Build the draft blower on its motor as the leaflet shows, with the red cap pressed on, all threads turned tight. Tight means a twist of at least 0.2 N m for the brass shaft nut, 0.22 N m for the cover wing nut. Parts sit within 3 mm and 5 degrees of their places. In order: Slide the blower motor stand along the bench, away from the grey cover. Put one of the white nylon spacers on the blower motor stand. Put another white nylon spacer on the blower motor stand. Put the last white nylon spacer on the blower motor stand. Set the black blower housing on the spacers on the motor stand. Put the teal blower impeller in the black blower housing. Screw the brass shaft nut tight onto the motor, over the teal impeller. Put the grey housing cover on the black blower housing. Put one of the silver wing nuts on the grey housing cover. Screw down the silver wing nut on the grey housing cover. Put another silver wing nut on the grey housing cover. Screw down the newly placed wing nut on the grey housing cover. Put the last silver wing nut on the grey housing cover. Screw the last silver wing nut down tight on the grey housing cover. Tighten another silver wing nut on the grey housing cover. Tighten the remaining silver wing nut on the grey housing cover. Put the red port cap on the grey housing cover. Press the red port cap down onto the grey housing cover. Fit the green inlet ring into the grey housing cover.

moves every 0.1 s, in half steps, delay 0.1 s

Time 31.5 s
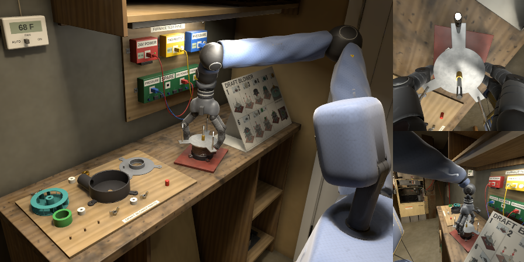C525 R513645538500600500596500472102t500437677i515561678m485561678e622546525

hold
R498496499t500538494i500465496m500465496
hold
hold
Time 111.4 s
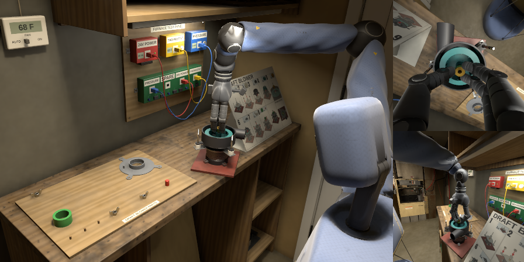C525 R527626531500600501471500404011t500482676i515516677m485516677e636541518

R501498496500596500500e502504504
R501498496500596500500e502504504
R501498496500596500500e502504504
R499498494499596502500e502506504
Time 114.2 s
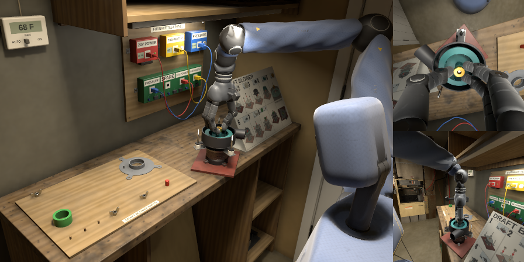C525 R527627531500600500420500440017t500479676i515518677m485518678e637535512

R500498497500404500500e499490487
R498498499500404500500
R497496498502404501500e499486484
R498496496502402501500
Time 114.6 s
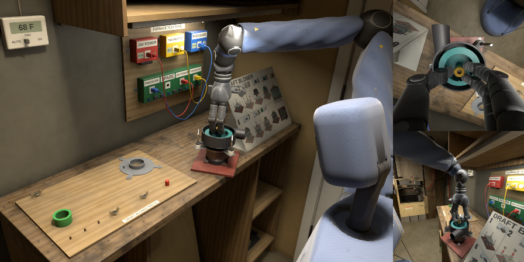C525 R527627531500600500479500402017t500479676i515519677m485518678e636532509

R500496497502402501500e500486483
R500498497500404500500
R498496496500404500500t500501500e498496496
R498498496500404500500
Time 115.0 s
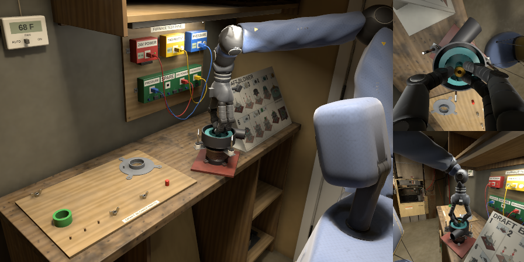C525 R526627530500600500549500413017t500479676i515519677m485518678e635528505

R500498497502404501500e501504506
R499496494502404501500e503506507
R501496496500404500500e501504506
R501498496500404500500e498502503
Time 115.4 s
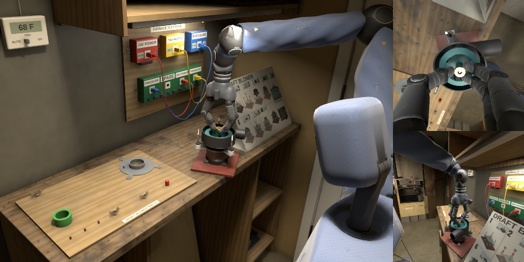C525 R526627530500600500594500467016t500480676i515519677m485518678e636528504

R499498494502404501500e500504503
R501498496502404501500e500504503
R501496496500404500500e499504504
R501496496500404500500e499502504
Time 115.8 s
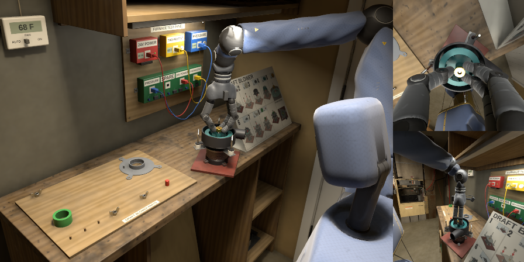C525 R526627530500600500593500538016t500480676i515519677m485518678e636528504

R501498496500404500500e501504506
R502498497502404501500m500499499e502504504
R502498497502404501500e502504504
R502496497500402500500e499504504
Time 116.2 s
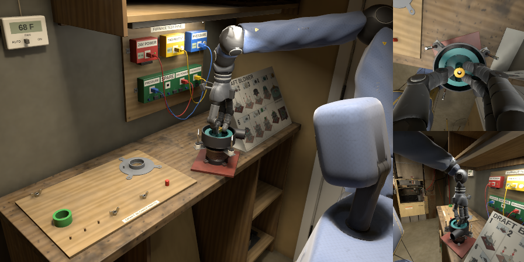C525 R526627530500600500545500589016t500479676i515519677m485518677e636528504

R501496496501404498500e499504504
R501498496502432501500
R501498496502470501500
Rt500501499
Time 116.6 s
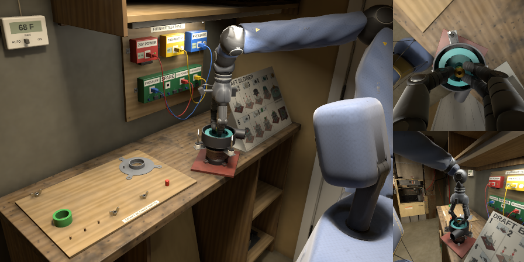C525 R527627529499600500489500599016t500479676i515519677m485518677e636528504

Rm500499500
hold
Rt500498501i500499501m500502501
R500498497500510500500i500497501e499514519
R500498497500522500500i500496501m500502501e499518526
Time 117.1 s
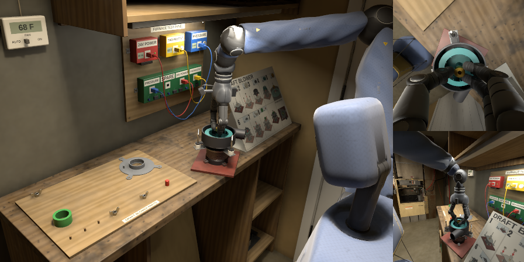C525 R527627529500600501488499599016t500479676i515518678m485518677e637528504

R498498499498550499500i500495500
R498496499498580499500t500501500i500499499m500499500
R500498497500596500500t500506498i500496498m500496499e499520522
R500498497500600500500t500510496i500494497m500492497
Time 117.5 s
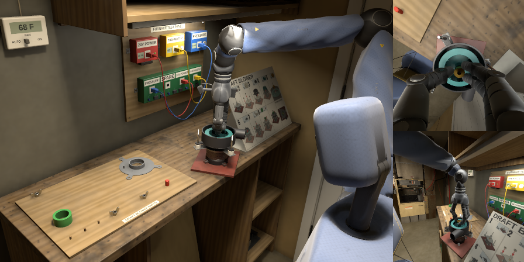C525 R526627530500600500525500597017t500478677i515515678m485520678e636532509

R500496497500600500500t500511496i500492497m500491497
R500496497498598499500i500492497e496516519
R500496497498596499500
R500496497501596498500m500492497e498514516
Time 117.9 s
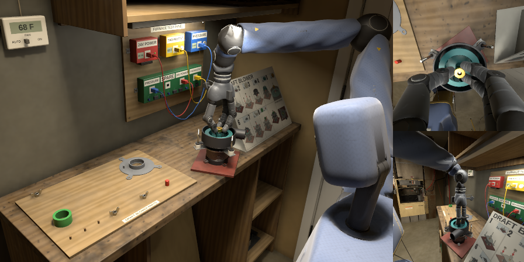C525 R526627530500600500583500555011t500482675i515513677m485518677e636535513

R500496497501596498500
R500496497500596500500e498516516
R500496500500596500500
R500496497500596500500e501516516
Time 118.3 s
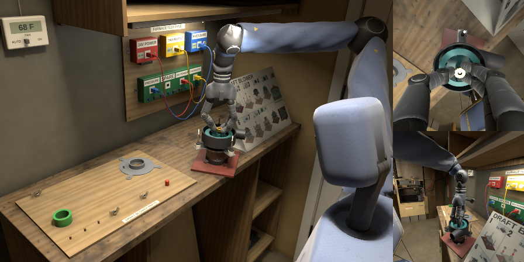C525 R526627530500600500599500487011t500482675i515514677m485518678e636538516

R500496497500596500500
R501496496500596500500e500514514
R499496494500596500500
R499496494500594500500e499508509
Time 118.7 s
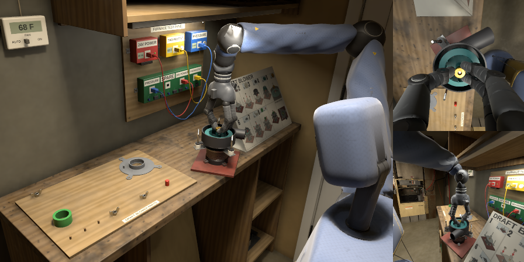C525 R527627531500600500565500424011t500482675i515514677m485518677e636541518

R500496497500594500500e500502503
R499496494500596500500e499502502
R498496496500596500500e500504503
R498496496500596500500e500504503
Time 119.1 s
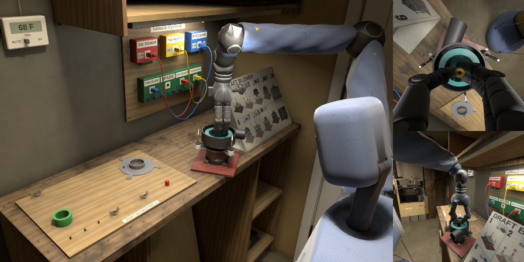C525 R527627531500600500500500400011t500481676i515513677m485517677e636541519

R498496496500596500500e500504503
R498496496500596500500e502504504
R500496497500596500500e502502504
R500496497500596500500e502502504
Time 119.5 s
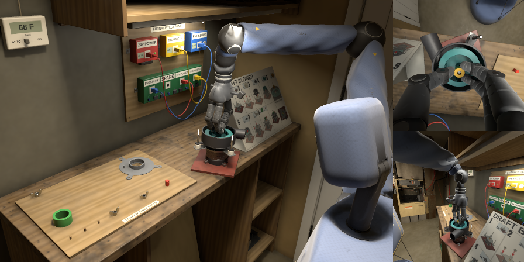C525 R527627530500600500434500425011t500481676i515513677m485516677e636542519

R498496496500596500500e502504504
R497496498500596500500e502506504
R498496499500596500500e502506504
R500496497500596500500e503504502
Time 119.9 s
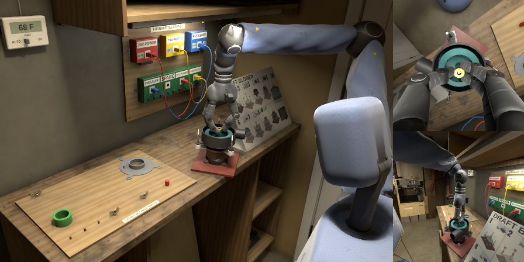C525 R527627530501600500401500487011t500481676i515513677m485516677e636541519

R500496497500596500500e503504502
R500496497500596500500e502504504
R500496497500592500500e502504504
R500496497502580501500
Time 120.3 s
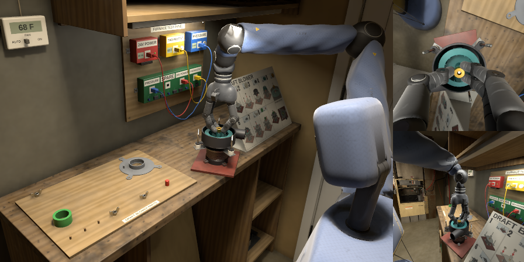C525 R527627530500600499417501555011t500481676i515513677m485516677e636542519

R500496497502550501500e500504503
R501496498500518500500
hold
hold
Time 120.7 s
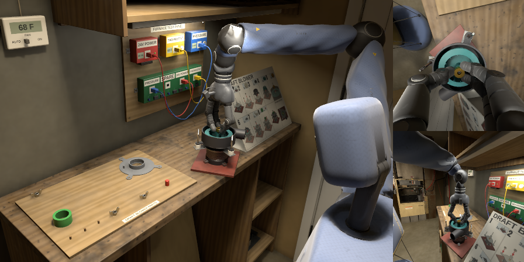C525 R527627529500600500444500583011t500481676i515513677m485517677e636542519

R501496498500488500500t500507498i500495498m500496499
R501496498500470500500t500502500i500499500m500499500
R501496498500442500500t500499500i500501500m500501500
R503496500502418501500t500498500i500502500m500502500e501492491
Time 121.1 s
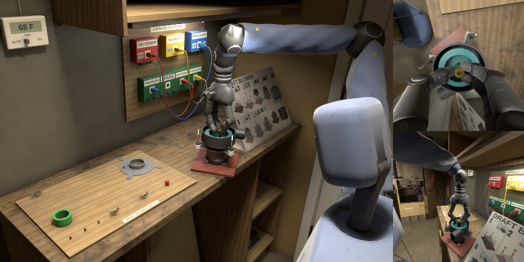C525 R527627529500600499436501577012t500480676i515513677m485517677e636542519

R503498500502406501500
R501498498500406500500e500490490
R500498500500406500500
R498496499502406501500i500498499e501488488
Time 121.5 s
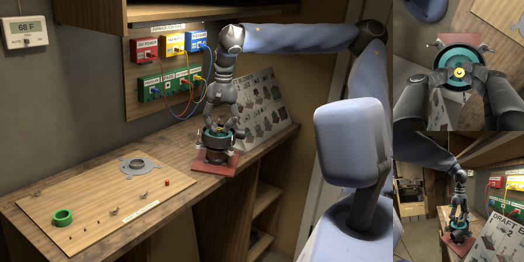C525 R527627530500600499402500522016t500478676i515516678m485519677e637539517

R500496497502406501500
R501496498500404500500t500501499e499488487
R500498500500402500500i500498499
R498496499502402501500e498488486
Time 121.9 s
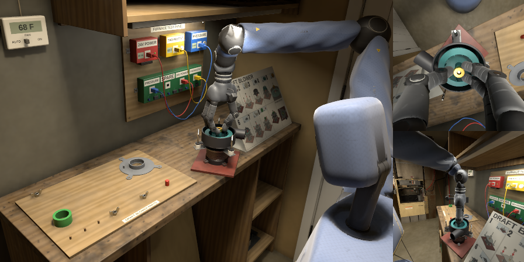C525 R527627530500600499412500453016t500478676i515516677m485519677e637536514

R498496499502400501500i500497499
R498496499500400500500e496486485
R498498499500402500500
R497496498502402501500i500496499e497484483
